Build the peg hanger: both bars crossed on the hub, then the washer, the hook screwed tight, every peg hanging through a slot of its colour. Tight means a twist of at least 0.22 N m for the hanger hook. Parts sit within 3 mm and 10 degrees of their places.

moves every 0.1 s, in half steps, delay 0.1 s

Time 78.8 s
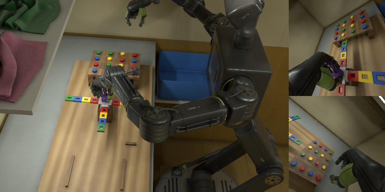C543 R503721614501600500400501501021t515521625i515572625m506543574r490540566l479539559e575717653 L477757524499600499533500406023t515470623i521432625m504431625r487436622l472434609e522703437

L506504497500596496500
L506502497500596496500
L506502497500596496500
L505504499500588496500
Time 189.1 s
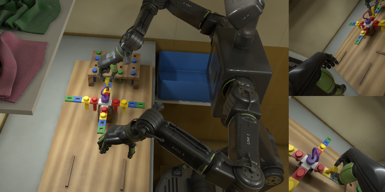C543 R476750544500600500400500502008t515531625i516562626m506545563r490543555l478541551e529687615 L495734437500600500589500455066t515494624i521413625m504413625r487413621l473413610e581701390

R503550502
R503542502
R503530502
R502514501t503514496
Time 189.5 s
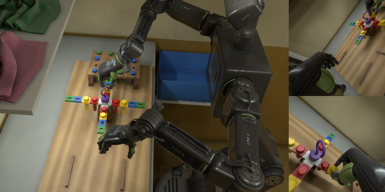C543 R476759544500600500400500502008t515531625i516562626m506545563r490543555l478541551e528691614 L495734437500600500589500455066t515494624i521413625m504413625r487413621l473413610e581702390

hold
hold
Rt501510497i501490497
R501494503t500503499i500497499
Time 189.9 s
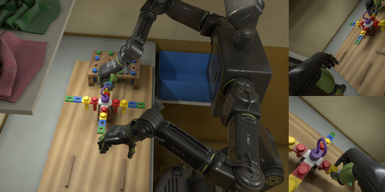C543 R476760544500600500400500502008t517531625i516562626m506545563r490543555l478541551e527692614 L495734437500600500589500455066t515494624i521413625m504413625r487413621l473413610e581702390

Rt500499500i500501500
R502492504t500497500i500503500
R501484510t500495500i500505500
R496474519t499490500i500510500m500499505r500498504l500500503
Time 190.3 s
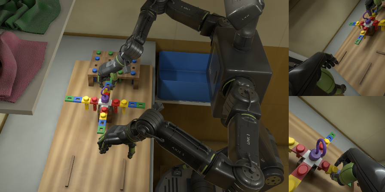C543 R476759545500600500400500502012t516528625i516564626m506545563r490543555l478541551e528692614 L495734437500600500589500455066t515494624i521413625m504413625r487413621l473413610e581702390

R488464537t499493500i500508500m500499506l500499503
R479462553t499496500i499504500m500500506r500498507l501498506e523480532
R467490569m500500506r500500504l500499504
R458522577m500500505r500500503l500500503
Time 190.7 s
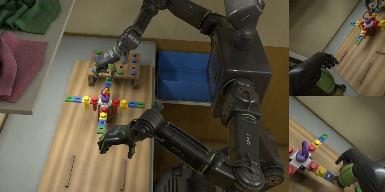C543 R472752553500600500400500502023t515521625i515573626m506544569r490541561l478540556e531689619 L495734437500600500589500455066t515494624i521413625m504413625r487413621l473413610e581702390

R455534583t500501500m500500502r500500502l500500502
R454528584m500500502r500500502
R459524580m500500502r500500502e517512523
R468522572r500500502l501500501e512508516
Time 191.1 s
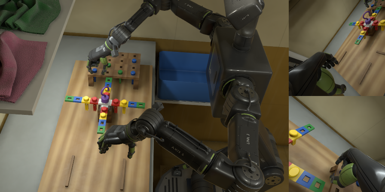C543 R460760573500600500400500502022t515521625i515573626m506544573r490541564l478539558e536694628 L495734437500600500589500455066t515494624i521413625m504413625r487413621l473413610e581702390

R483516555e512512516
R495514536r500499501
R501506519500500500500
hold
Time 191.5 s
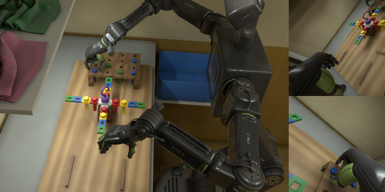C543 R458763581500600499400500502022t515521625i515573626m506544574r490540566l479540559e538696631 L495734437500600500589500455066t515494624i521413625m504413625r487413621l473413610e581701390

hold
hold
hold
R502504501t499506500i500494500
R502510501
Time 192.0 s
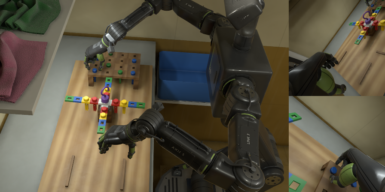C543 R458763581500600500400500502021t515522625i515572626m506544574r490540566l479540559e538696631 L495734437500600500589500455066t515494624i521413625m504413625r487413621l473413610e581701390

R503508502t499506500i500493500
Rt500506500i500493500
R501498503t501505500i501493500
Rt501505500i501493500
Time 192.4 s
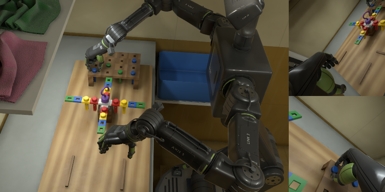C543 R458765581500600500400500502010t515529625i515564626m506544574r490540566l479540559e538697631 L495734437500600500589500455066t515494624i521413625m504413625r487413621l473413610e581701390

Rt501504499i501495499
R502496501t500509497i501491497m500500498r500500499l500500499
R502482501t501514495i502487495m500500497r500500497l500500497
R502462501t501515495i502487495l501500497
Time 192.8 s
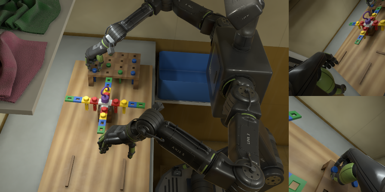C543 R458763581500600500400500502008t515530625i515562626m506544573r490540565l478540558e538696631 L495734437500600500589500455066t515494624i521413625m504413625r487413621l473413610e581701390

R503434502t501514496m500500497r500500497
R502412501m500500497r500500497l501501498
R502400501m500500497l500500498e506456497
R502400497m500500497r500500497l500500498e505450491
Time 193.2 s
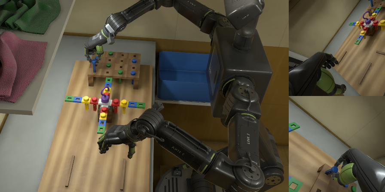C543 R458749581500600499400500502008t515530624i515562625m507544569r490540561l479540555e540692632 L495734437500600500589500455066t515494624i521413625m504413625r487413621l473413610e581701390

R504402481m500500497r500501497l500500498e497454482
R507410460
R509434432502500501500m500500497r500501498l500501498
R513462408
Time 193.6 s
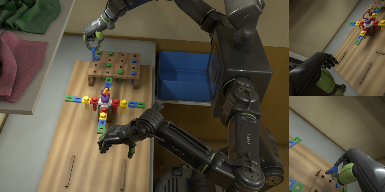C543 R459728573500600500400500502008t515530624i515562625m507544566r490541558l478540553e539680626 L495734437500600500589500455066t515494624i521413625m504413625r487413621l473413610e581701390

R514492395m500500497r500501498
R513512392e460488433
R515522393m500501498r500501499l500501499e461490427
R515522393e463496424
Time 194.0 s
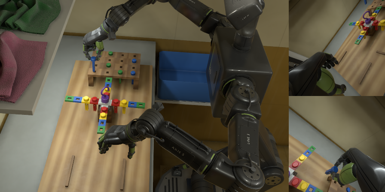C543 R461729552500600500400500502008t515530624i515562625m507544563r490542557l478541552e532678616 L495734437500600500589500455066t515494624i521413625m504413625r487413621l473413610e581701390

R515524393r500501499e465504420
R515524393e468506415
R515524393497500501500e472508412
R515524393e477510408
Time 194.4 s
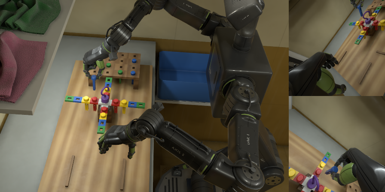C543 R465735525500600500400500502008t515530624i515562625m507545562r490542556l478542551e524678594 L495734437500600500589500455066t515494624i521413625m504413625r487413621l473413610e581701390

R515524393
R516524396
R524520406
R533518422e492542433
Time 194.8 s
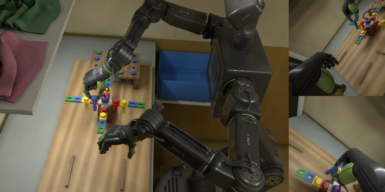C543 R467740504500600500400501502008t515530624i515562625m507545562r490543556l478542551e521681578 L495734437500600500589500455066t515494624i521413625m504413625r487413621l473413610e581701390

R539512453e491548467
R537506484e493534492
R523498500499500502500e497514501
R510498503e498510499
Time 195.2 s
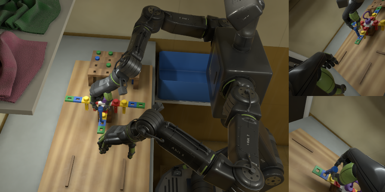C543 R475743495500600500400500502008t515530624i515562625m507545562r490543556l478542551e520689570 L495734437500600500589500455066t515494624i521413625m504413625r487413621l473413610e581701390

Re499506497
hold
R502498501
R503502502
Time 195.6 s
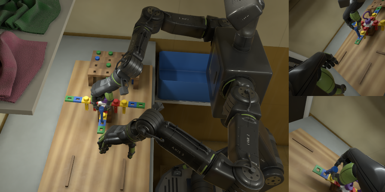C543 R475743495500600500400500502008t515530624i515562625m507545562r490543556l478542551e519690570 L495734437500600500589500455066t515494624i521413625m504413625r487413621l473413610e581701390

R507506504
R507508504e497518501
R502508504e497520498
R500508504e497520501
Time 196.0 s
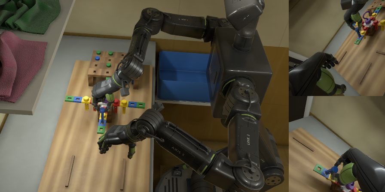C543 R475745496500600500400500502008t515530624i515562625m507545562r490543556l478542551e519692571 L495734437500600500589500455066t515494624i521413625m504413625r487413621l473413610e581701390

R500508504
R502508504
R503506502
R503504502e499512497
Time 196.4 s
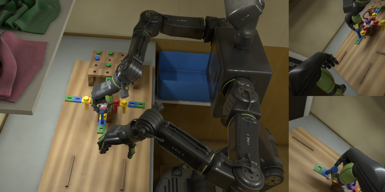C543 R475747496500600500400500502008t515530624i515562625m507545562r490543556l478542551e519694571 L495734437500600500589500455066t515494624i521413625m504413625r487413621l473413610e581701390

R503504502e499518495
hold
hold
hold
